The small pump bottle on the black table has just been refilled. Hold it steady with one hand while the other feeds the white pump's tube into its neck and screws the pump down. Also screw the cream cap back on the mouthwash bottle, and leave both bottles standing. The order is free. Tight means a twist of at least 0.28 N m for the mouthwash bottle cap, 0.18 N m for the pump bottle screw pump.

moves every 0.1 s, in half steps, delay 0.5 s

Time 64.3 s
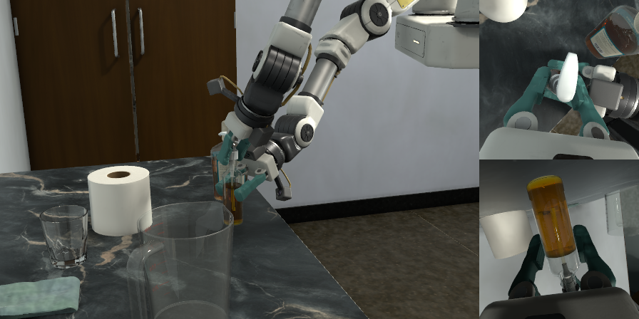C516 R493590499436540435571500430033e569518574 L494575502460583538570501571021e554465499

L501508502
L501510502
L503510500
L504510502
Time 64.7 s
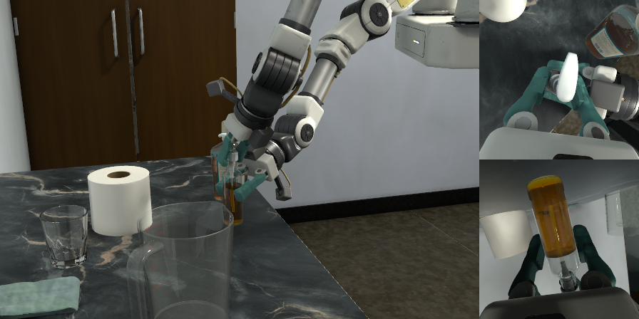C516 R493590499436540435571500430033e569518574 L494576502460584538570501571021e554466499

L504510502
L501498502
hold
hold
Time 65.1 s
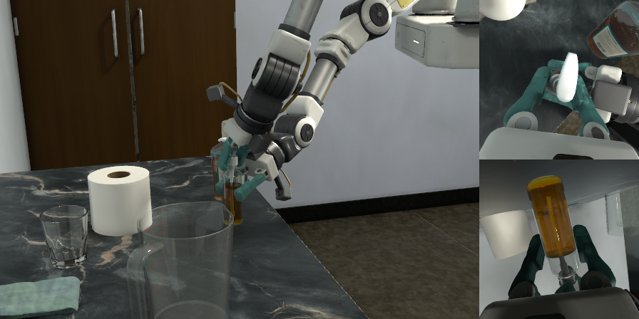C516 R493590499436540435571500430033e569518574 L494579502460583538570501571021e553468499

hold
hold
hold
L501498502498500501517
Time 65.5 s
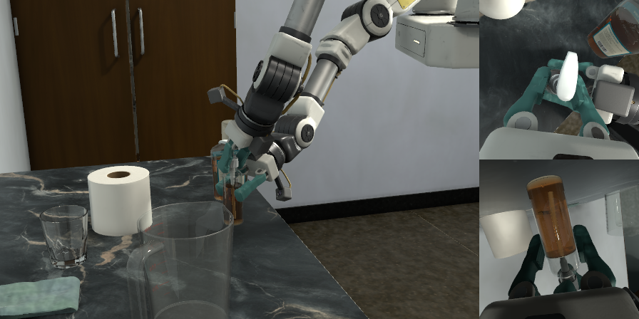C516 R493590499436540435571500430033e570518574 L494579502460583538570501571021e553468498

hold
hold
hold
hold
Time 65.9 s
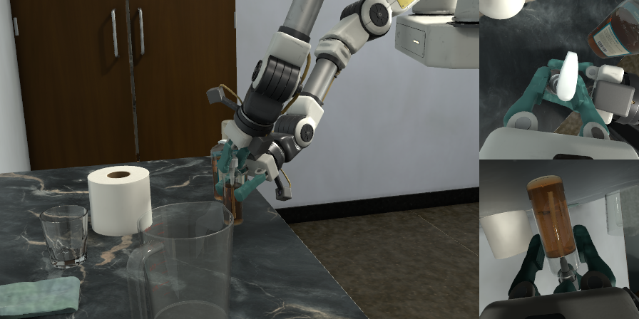C516 R493590499436540435571500430033e569518574 L494579502460584538570500571021e553468499

hold
L504498502499498498500
L504496502492492491500
L504496502484486482500
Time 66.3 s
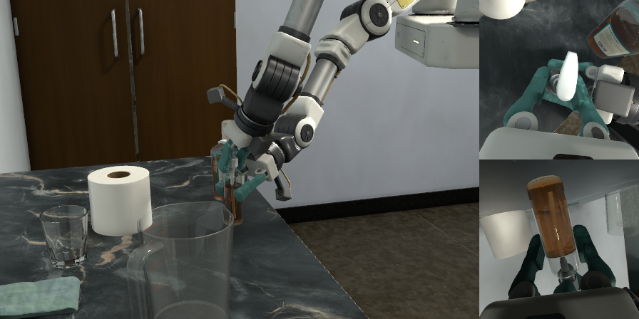C516 R493590499436540435571500430033e569518574 L494579502460584538570501571023e553468498

L504496502475480468500
L506496500469474461500
L506492500466470455500
L506492500468470454500
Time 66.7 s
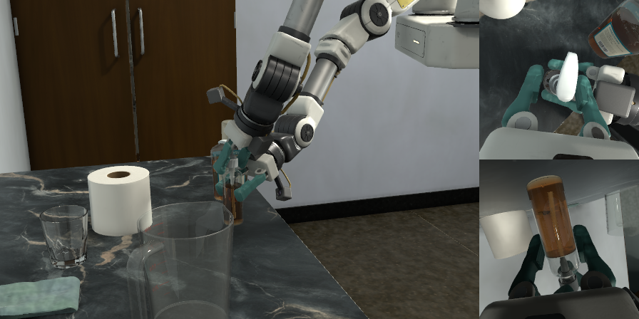C516 R493590499436540435571500430033e569518574 L494579502461585536569501573038e553467500

L504492502475474458500
L504494502481480469500
L506496500489488481500
hold
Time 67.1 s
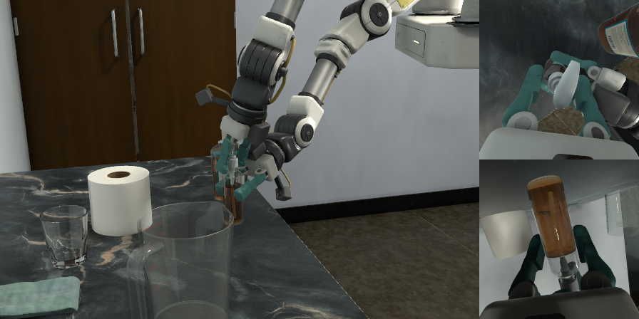C516 R493590499436540435571500430033e569518574 L495579502476595518559499581038e550466512

L503496500
hold
L503498503498502501462
hold
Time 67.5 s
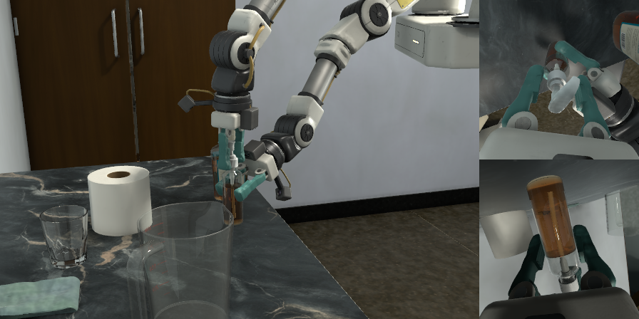C516 R493590499436540435571500430033e569518574 L496578501499600501544499590038e547474532

L503498503500500500500
hold
hold
hold
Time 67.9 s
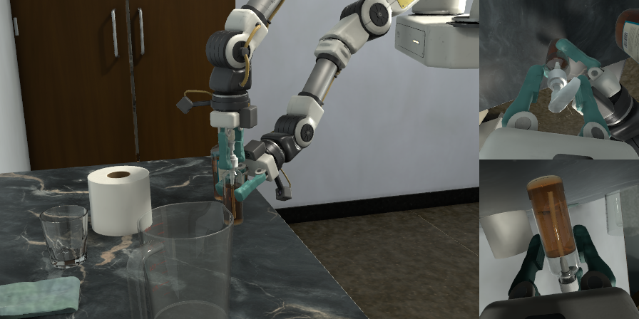C516 R493590499436540435571500430033e569518574 L496578501500600500544500590038e547474533

hold
L503498503500516500500
L501498502500544500500
L501498502500576500500
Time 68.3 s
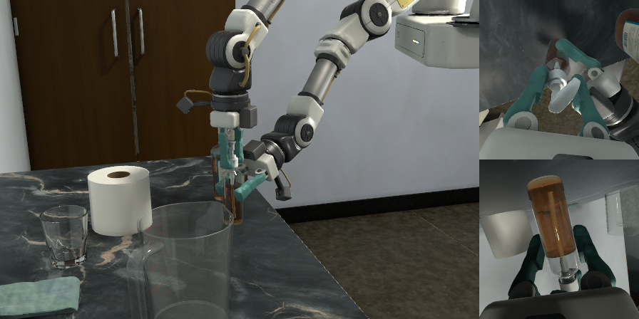C516 R493590499436540435571500430033e569518574 L496578501500600500544500590022e547474532

L501498502501602502500
L501498502501614502500
L501498502501620502500
L501498502501620502500
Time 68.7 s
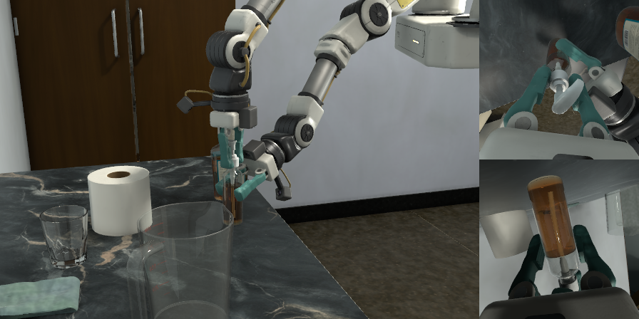C516 R493590499436540435571500430033e569518574 L496578501500600500549500587021e547474532

L501498502501622502500
L501498502500622503500
L501498502500622503500
L500498503503620503500
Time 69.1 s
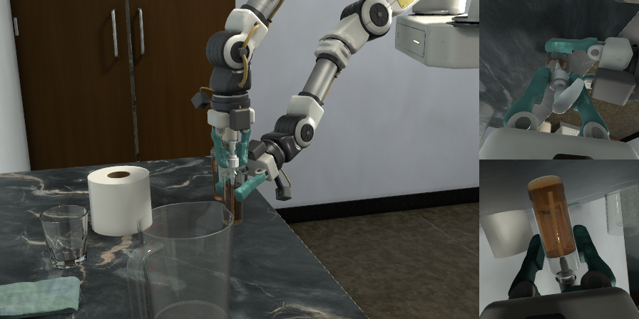C516 R493590499435540435571500430033e569518574 L496578501501600500596499529021e547472527

L500498503503618503500
L500498503503620503500
L500498503503620503500
L501498502504622502500
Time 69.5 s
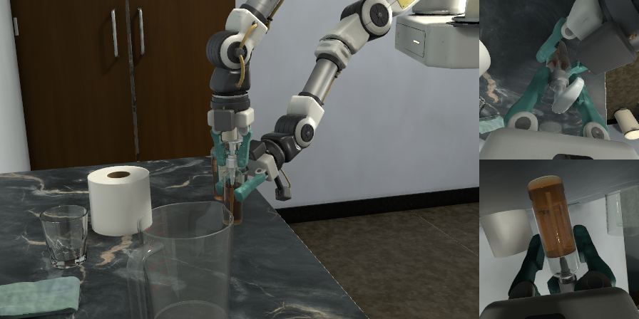C516 R493590499435540435571501430033e569518574 L496578501501600499591499459021e548470523

L503498503503620500500
L503498503503620500500
L501498504503620500500e505502472
L501498504503620500500
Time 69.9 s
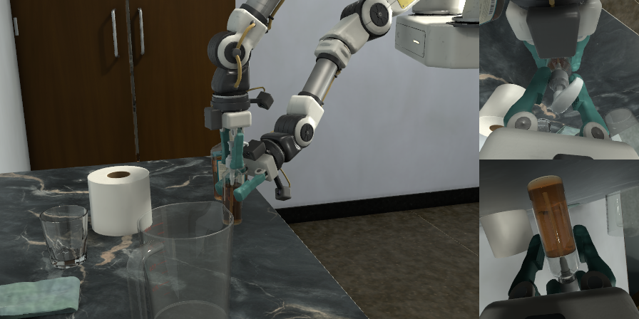C516 R493590499435541435571501430033e569518574 L496578501501600499534498406021e548469518

L503498503503620500500
L503498503502620499500
L503498503502622499500
L503498503502622499500
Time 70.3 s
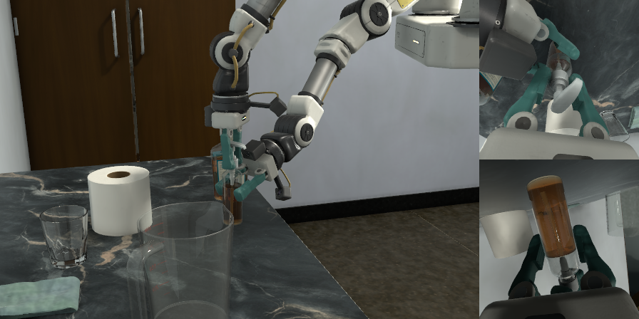C516 R493590499436541435571501430033e569518574 L496578501500600499456499410021e549468512

L503498503502620499500
L504498505502620499500
L504498505502620499500
L503498503502622499500
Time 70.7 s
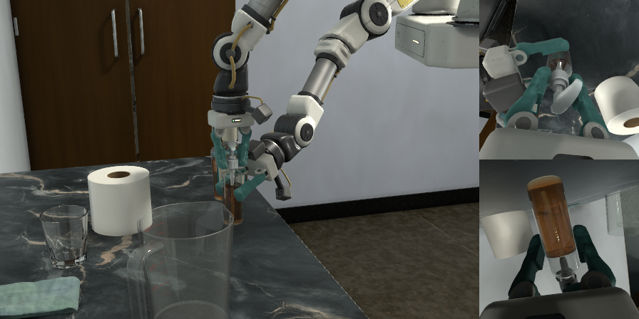C516 R493590499436541435571500430033e569517574 L496578501500600499405499469021e550469506

L503498503502620499500
L503498503502620499500
L503498503500620500500
L504498502501592502500
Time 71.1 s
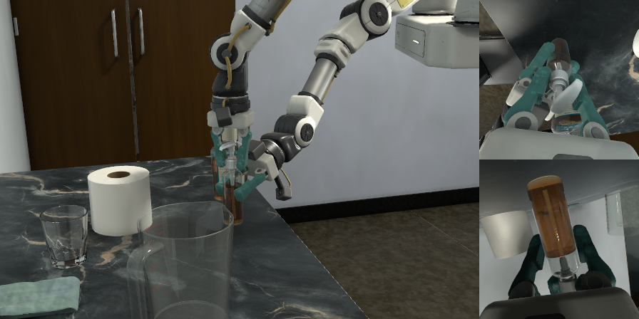C516 R493590499436540435571500430033e569517574 L495578501500600499412500547021e552470500

L504498502501550502500
hold
hold
L503498503502500499517
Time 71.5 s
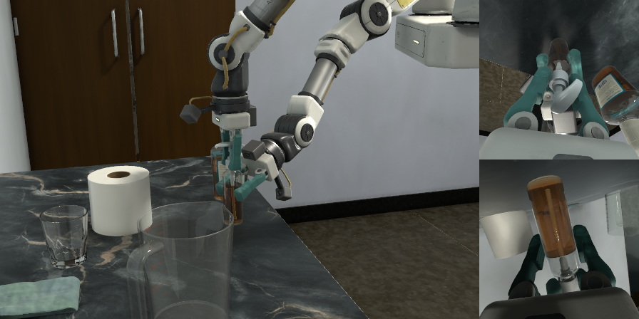C516 R493590499436540435571500430033e569518574 L495578501500600499482501598021e553473494

hold
hold
hold
hold
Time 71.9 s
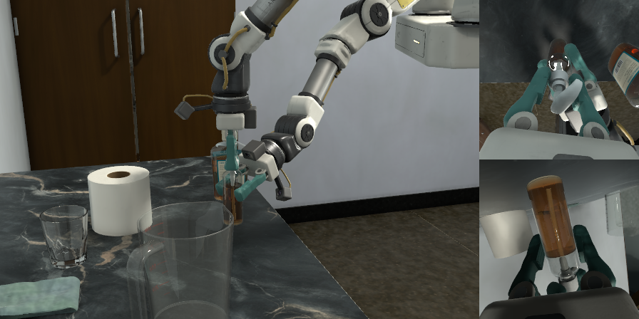C516 R493590499435540435571501430033e569518574 L496578501500600500504500600021e554473492

L503486500
L501470502
L503452503498496501500
L503438503498488501500
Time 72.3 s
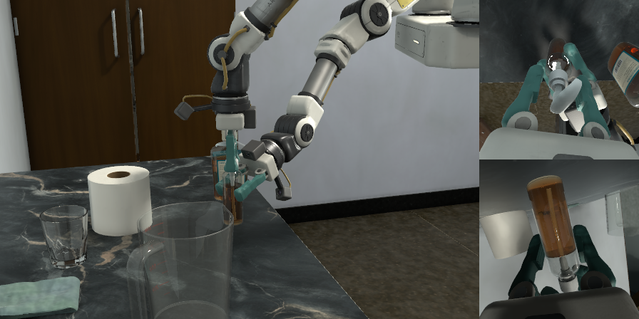C516 R493590499436540435571500430033e569518574 L496578501500600500504500600038e554474492

L503438503500458500500
L501452502500418500500
L501472502500390500500
L501486502500378500500
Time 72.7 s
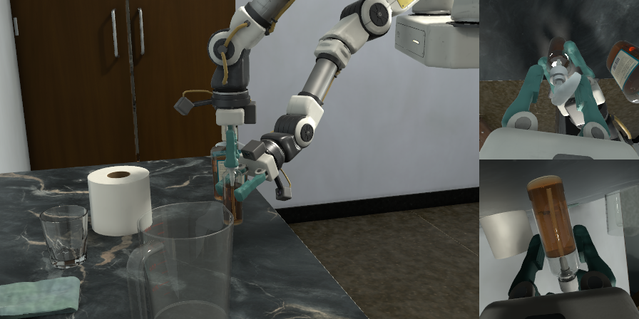C516 R493590499436540435571500430033e569518574 L496575501500600500504500600038e555472492

L501494502500378500500
L503498500500376500500
L501496502500376500500
L503498503500376500500
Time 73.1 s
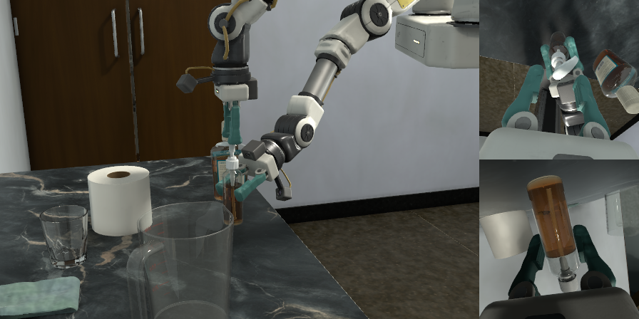C516 R493590499436540435571500430033e569518574 L496565501500600500459500591038e557463495

L503498503500378500500
L503498503500378500500
L501496502500376500500
L501496502500376500500
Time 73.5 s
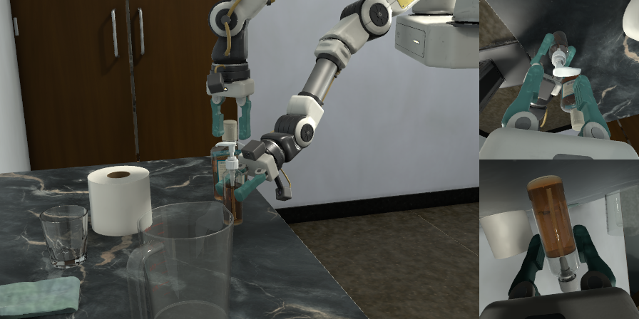C516 R493590499436540435571500430033e569518574 L496564501500600500409500541038e556461499

L501498502500376500500
L503498503500376500500
L504498502500378500500
L504498502500378500500
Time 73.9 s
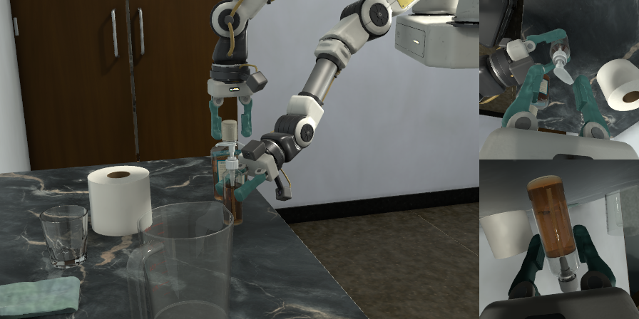C516 R493590499436540435571500430033e569518574 L496564501500600500412500452038e554459506

L501498502500378500500
L501498502500378500500
L503496503500376500500
L504498502500376500500
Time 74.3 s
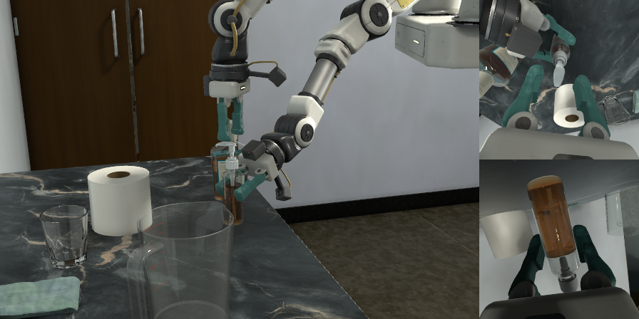C516 R493590499436540435571500430033e569518574 L495564501500600500466500406038e553459511

L503498503500378500500
L501498502500378500500
L501496502500378500500
L501498502500378500500
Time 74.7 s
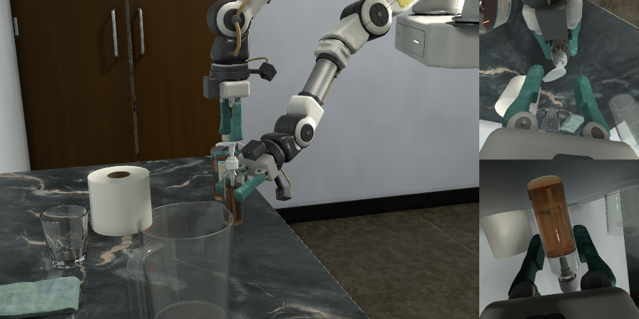C516 R493590499436540435571500430033e569518574 L496564501500600500555500416038e552459518

L504498502500376500500
L504498502500378500500
L504498502500378500500
L503498503500378500500
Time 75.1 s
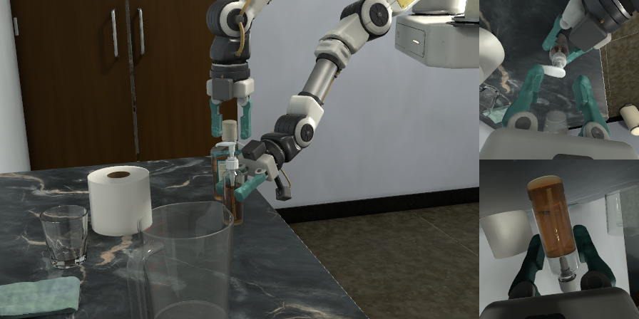C516 R493590499436540435571500430033e569518574 L495564501500600500598500482038e552461524

L501512502499400498500
L501532502500434500500
L501552502500464500500
L501560502500478500500
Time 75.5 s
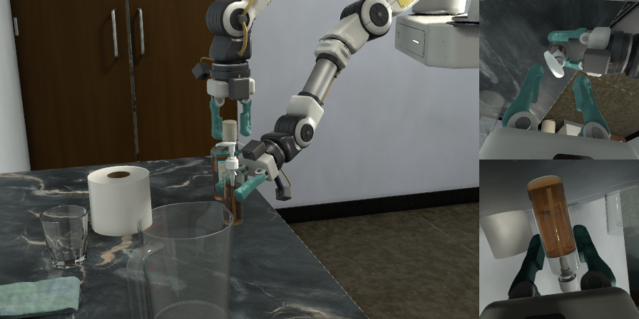C516 R493590499436540435571500430033e569518574 L496564501500600501580500561038e551463529

L501552502498488501500
L504536502498494501500
L503518503
hold
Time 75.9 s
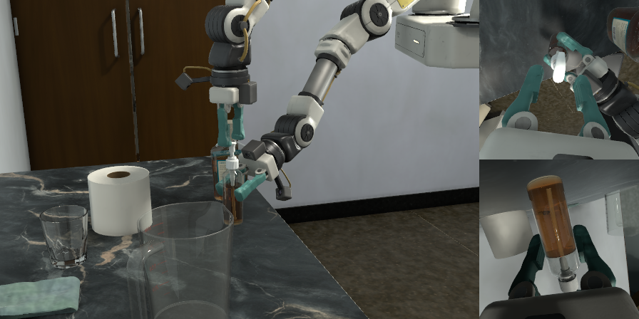C516 R493590499436540435571500430033e569518574 L496568501500600500542500591038e550466532

hold
hold
L504498502500500500462
hold
